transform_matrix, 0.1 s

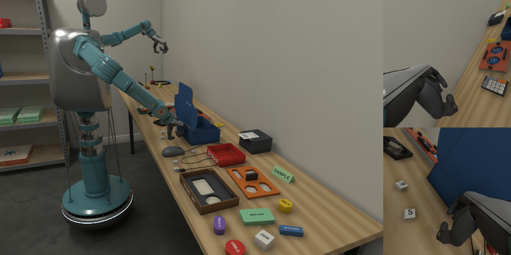R 450 -437 816, 3 1 -100, 93 37 4, 12, tips 18 27 106, 18 66 108, 6 43 74. L 521 299 1163, 3 -1 -100, -94 35 -3, 12, tips 18 -28 106, 17 -66 108, 7 -43 74. Base. Camera 150 -1572 1358, 29 88 -38, 95 -30 3
right matrix: -0.370 0.929 0.034 0.450 0.929 0.369 0.013 -0.437 -0.001 0.037 -0.999 0.816; gripper: 0.012; thumb: 0.018 0.027 0.106; index: 0.018 0.066 0.108; middle: 0.006 0.043 0.074
left matrix: -0.349 -0.937 0.032 0.521 -0.937 0.349 -0.011 0.299 -0.001 -0.034 -0.999 1.163; gripper: 0.012; thumb: 0.018 -0.028 0.106; index: 0.017 -0.066 0.108; middle: 0.007 -0.043 0.074
base: 0.000 0.000 0.000

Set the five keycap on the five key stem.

right matrix: -0.370 0.928 0.034 0.445 0.929 0.370 0.013 -0.437 -0.001 0.036 -0.999 0.817; thumb: 0.017 0.027 0.106; index: 0.018 0.067 0.108
left thumb: 0.018 -0.028 0.107; index: 0.018 -0.065 0.108
